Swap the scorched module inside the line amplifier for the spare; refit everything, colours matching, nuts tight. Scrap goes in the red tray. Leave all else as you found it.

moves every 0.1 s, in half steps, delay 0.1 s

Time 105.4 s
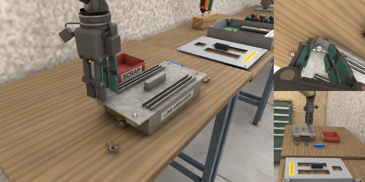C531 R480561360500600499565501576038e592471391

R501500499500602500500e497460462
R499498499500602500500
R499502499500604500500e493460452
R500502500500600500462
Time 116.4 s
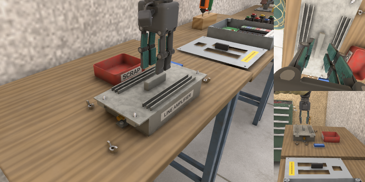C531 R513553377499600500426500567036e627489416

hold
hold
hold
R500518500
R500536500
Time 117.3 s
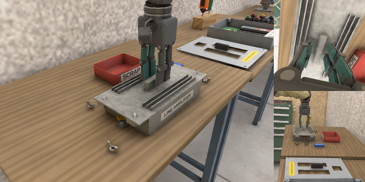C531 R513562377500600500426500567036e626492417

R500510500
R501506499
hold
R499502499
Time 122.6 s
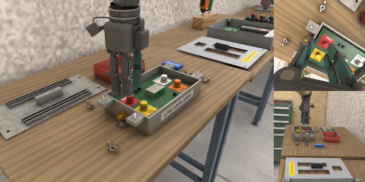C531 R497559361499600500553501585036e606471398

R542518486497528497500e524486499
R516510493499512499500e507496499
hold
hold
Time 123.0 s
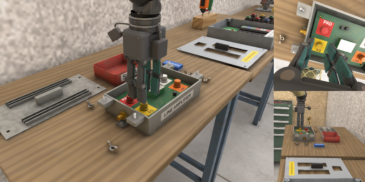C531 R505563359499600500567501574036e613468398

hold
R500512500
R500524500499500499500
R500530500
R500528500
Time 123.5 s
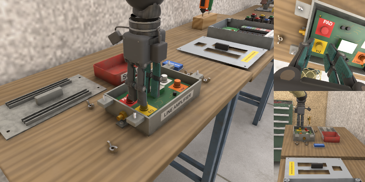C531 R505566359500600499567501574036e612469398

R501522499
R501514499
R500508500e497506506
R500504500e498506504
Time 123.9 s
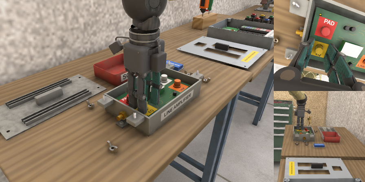C531 R505570359500600499567501574036e610470399

Re499502501
R499500499500500500464
R499498499
hold
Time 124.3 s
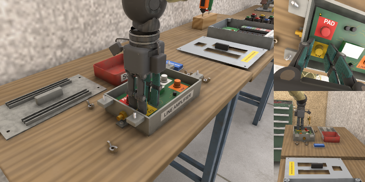C531 R505571359500600499567501574031e610470399

hold
hold
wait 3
R501494499
R501488499
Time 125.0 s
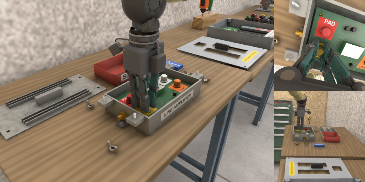C531 R505571359500600499567501574015e610470399

R501480499
R501470499
R501458499
R497444497e512486492
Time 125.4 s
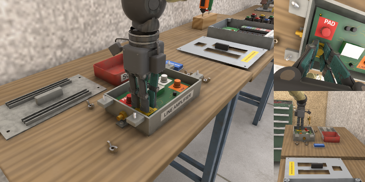C531 R505570359500600498567501574015e611470399

R482432487e499482484
R464448473e474484475
R435476460e442490464
R417494446e417498457
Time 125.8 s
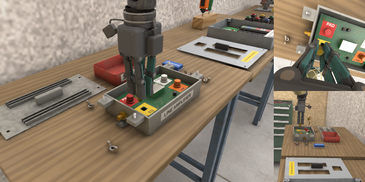C531 R499559355500600499567501574014e605466393

R414514443e408506454
R420530446e412512459
R439552458e427522472
R461564473e448526485
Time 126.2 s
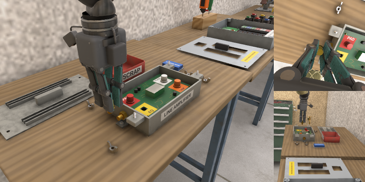C531 R483561345501600499567500574014e590468386

R483560488e469522496
R496546498e484516504
R501526501e494510505
R501512501501500501522e497504503
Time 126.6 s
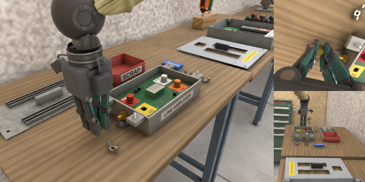C531 R478574341500600499567501574014e582472384

hold
hold
hold
hold
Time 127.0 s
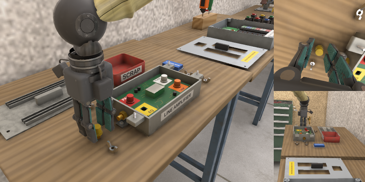C531 R478575341500600499567501574037e581473384

hold
R500488497
R501474499
R501452499
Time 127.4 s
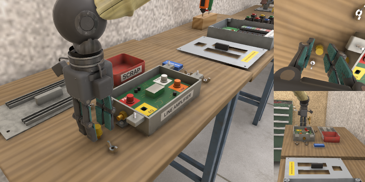C531 R478573341500600499567501574037e582471384

R501438501e520484498
R508440512
R517452527
R534472548
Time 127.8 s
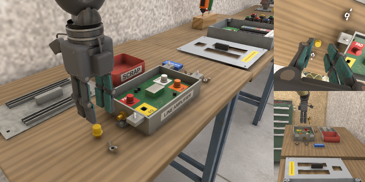C531 R480560344499600499567501574037e588468384

R549490567e559504543
R555498580e565512552
R555502580e566512548
R546510564e554512537
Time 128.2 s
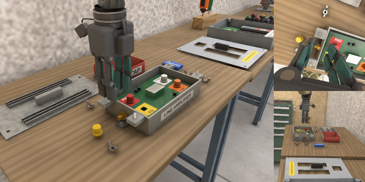C531 R491559360499600499567501574037e603469395

R534518545
R518516525
R507510510
hold
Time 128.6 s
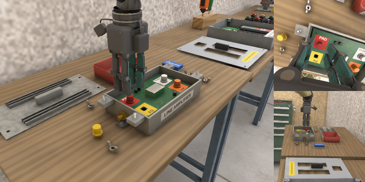C531 R496562367499600499567501574037e608471398

hold
hold
R499512499
R499524499
R500530500
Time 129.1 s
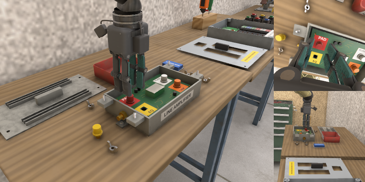C531 R496564367499600499567501574037e607471398

R500528500
R501520499e493512507
R499512499
R500508500
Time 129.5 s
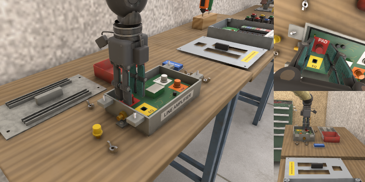C531 R496569367500600499567501574037e606473399

hold
hold
R500500500499502499464
hold
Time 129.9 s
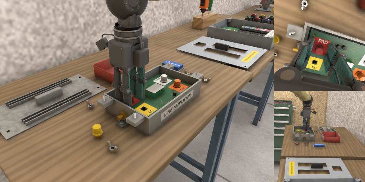C531 R496571367500600499567501574036e605474400

R499500499500500500500
hold
hold
hold
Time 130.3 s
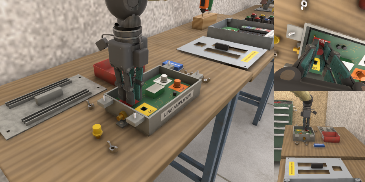C531 R496571367500600499568501574014e605474400

R500494500
R500488500
R500480500
R500472500
R500458500
R497446500
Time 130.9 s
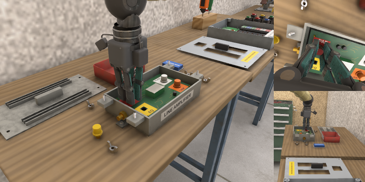C531 R496570367500600498567501574014e606473399

R485440511e504488493
R469454526e490500495
R446476548e469514496
R434494559e453524497
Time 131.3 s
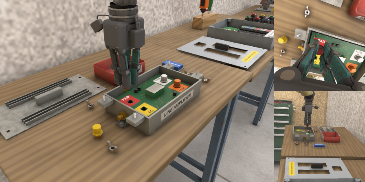C531 R491559371500600499567501574014e604472398

R439514552e452528498
R453532541e460528501
R475550523e473526506
R490562507e483524508
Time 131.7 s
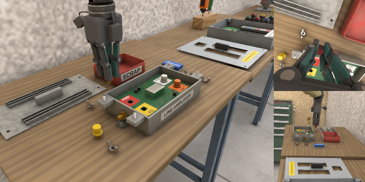C531 R480562381500600498567501574014e596477398

R499558499e488520508
R501546499
R500526500
R500510497500500500522
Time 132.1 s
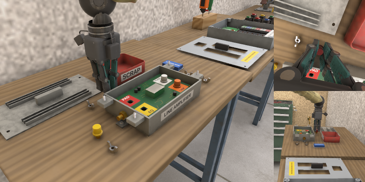C531 R479574382500600499568501574014e593482400

R500502497
hold
hold
hold
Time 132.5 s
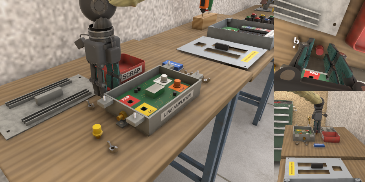C531 R479575382500600499568501574037e593482399

hold
R500486500
R500468500
R506450500
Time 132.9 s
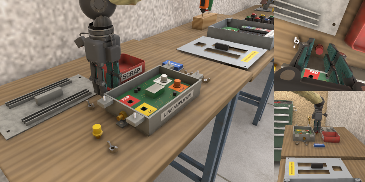C531 R479572382500600499568501574037e593481399

R515440502e527480500
R539454510e548484513
R566478521e567488522
R590492529e588492533
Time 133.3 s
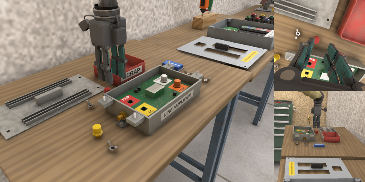C531 R487563385500600499568501574037e603477401

R605496531e603496538
R612498532e611500536
R611500531e608508531
R592500526e594512525
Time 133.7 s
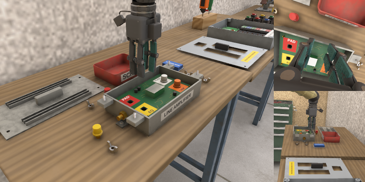C531 R511562392499600499568501574037e627477409

R570500519e572512518
R541500511
R518500505
hold
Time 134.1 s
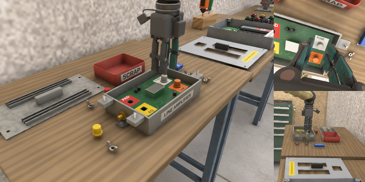C531 R521562395499600499567501574037e638479411

hold
R499512499
R499524499
R500530500
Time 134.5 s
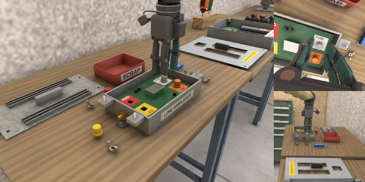C531 R521565395500600499568501574037e637479412

R500530500
R500522497
R500512497
R499506499
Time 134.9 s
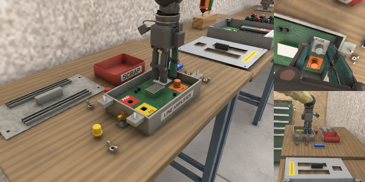C531 R521570395500600499568501574037e636480412

R500504500
hold
hold
R499498499500500500464
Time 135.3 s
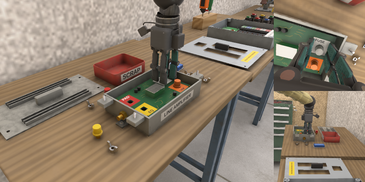C531 R521571395500600499568501574037e636480412

hold
hold
hold
hold
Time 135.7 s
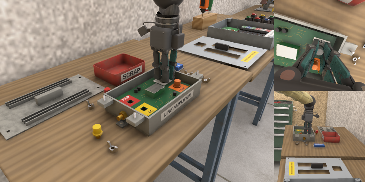C531 R521571395500600499568501574015e636480412

hold
R501494499e504504504
R501490499
R501482499
R500472497
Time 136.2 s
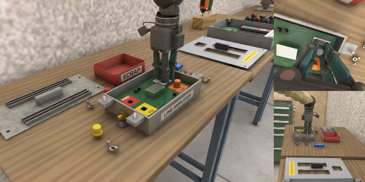C531 R521571395500600499567501574015e636481413

R501456499
R504444502
R521442516e534494498
R537458537e551508507
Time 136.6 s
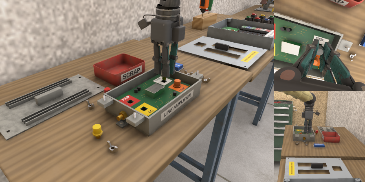C531 R522562395500600499567501574015e640479412

R560476561500500500500e573524517
R578492575e588538521
R585510579e593550523
R586526581e588556521
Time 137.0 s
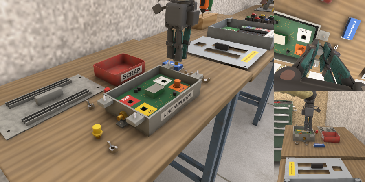C531 R536558409499600499567502574015e659487416

R580550574e577562521
R567566563e563564521
R544562541
R522550521
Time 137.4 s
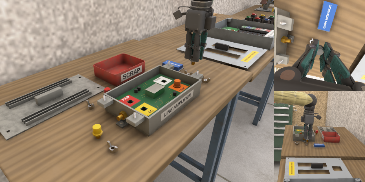C531 R552569425499600499567502574015e673500420

R507528504
R500510497501500499522
R500502497
hold
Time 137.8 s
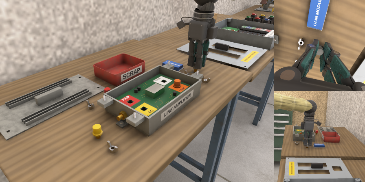C531 R554575426500600499567501574019e673501421

hold
hold
hold
R499486499
R499468499
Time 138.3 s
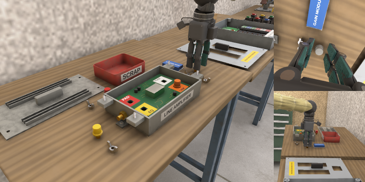C531 R554575426500600499567501574037e673500421

R495446488e502484493
R485432473e493474490
R469440449
R453458426500500500500
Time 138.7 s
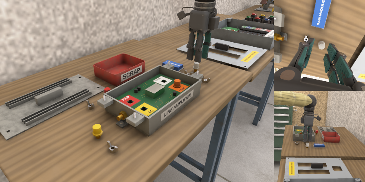C531 R552563422499600500567501574037e670494418

R444478410e442450485
R443492403e434454485
R441500402e428454482
R444504405e430460481
